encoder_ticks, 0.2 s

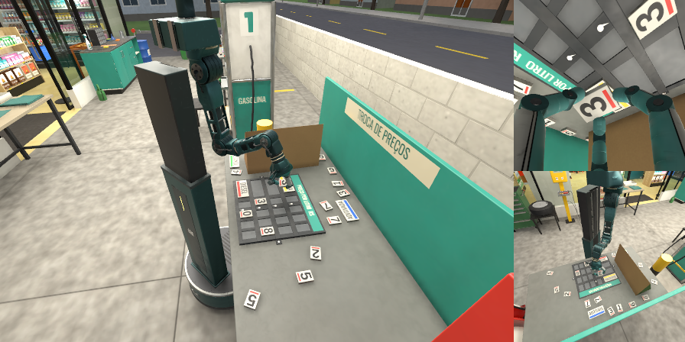R joints 80 1 118 -4 -86 -144, 178 -335 104, 32 6 -95, 34 93 17, 43, tips 0 -31 152, 25 14 152, -26 15 152. Torso joints 812. Base. Camera -539 -822 819, 59 54 -60, 66 -75 -2
2961,2059,3393,2004,1072,408,43,0,-31,152,25,14,152,-26,15,152,812,0,0,2048

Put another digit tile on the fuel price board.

2988,2058,3304,1957,1193,294,29,0,-25,150,20,12,150,-20,10,149,812,0,0,2048
